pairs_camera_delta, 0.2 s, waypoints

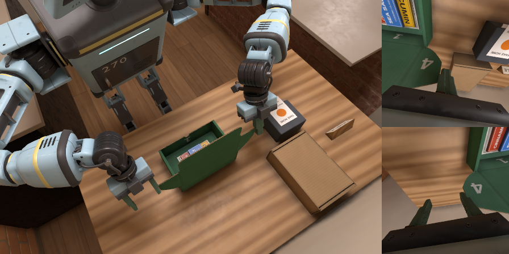R -131 205 707, 30 72 62, 81 -54 23, 68. L 220 11 790, 23 76 61, 90 -40 15, 0. Base. Camera 1668, -6 -47 -88

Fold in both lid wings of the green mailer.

R: position x=-1 y=-14 z=+9 rotation rx=-0.1 ry=-0.7 rz=-1.3 grip=+2 | L: position x=-16 y=-8 z=+5 rotation rx=-0.3 ry=+0.4 rz=+1.5 | base forward=+0 left=+0 turn_left=+0.0
